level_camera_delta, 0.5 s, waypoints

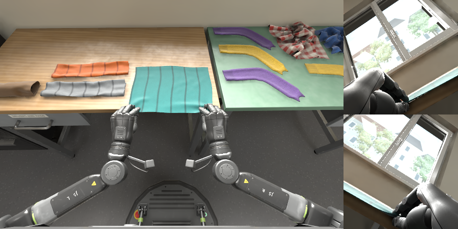R 117 483 302, -15 47 87, 0 -88 47, 0, tips 15 38 126, 23 50 126, 4 51 126, -12 48 122, -28 49 109. L -131 482 300, 13 46 88, 1 88 -47, 0, tips 15 -38 126, 22 -51 126, 4 -50 127, -13 -48 122, -28 -49 109. Base. Head 0 52. Camera 1271, 0 86 51, 100 0 0

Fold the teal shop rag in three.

R500492504487500500500t502523491i497488495m500493497r500499500l500500500 L500492505487500500500t502478492i499513495m501508496r500501500l500500500 B500500500 E499500
